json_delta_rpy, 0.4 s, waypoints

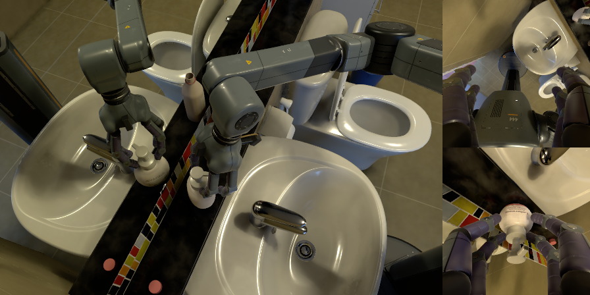R 589 -477 118, 29 0 -96, 1 100 0, 55, tips 22 -37 176, 22 37 176, -22 28 178, -22 -30 179. L 364 -50 523, 0 0 -100, 0 -100 0, 151, tips 22 88 176, 22 -88 176, -22 -88 176, -22 88 176. Camera 647 -156 856, -14 -46 -88, -93 37 -4

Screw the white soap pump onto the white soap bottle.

{"right": {"position": {"x": 5.3, "y": 12.8, "z": -9.8}, "rotation": {"roll": 0.1, "pitch": 1.2, "yaw": -39.6}, "thumb": {"thumb_x": 0.0, "thumb_y": -0.6, "thumb_z": -0.1}, "index": {"index_x": 0.0, "index_y": -0.4, "index_z": -0.1}, "middle": {"middle_x": 0.0, "middle_y": -8.9, "middle_z": -1.1}, "ring": {"ring_x": 0.0, "ring_y": 9.8, "ring_z": -1.6}}, "left": {"position": {"x": 2.6, "y": -1.8, "z": -0.5}, "rotation": {"roll": 0.1, "pitch": 0.1, "yaw": 0.0}}}
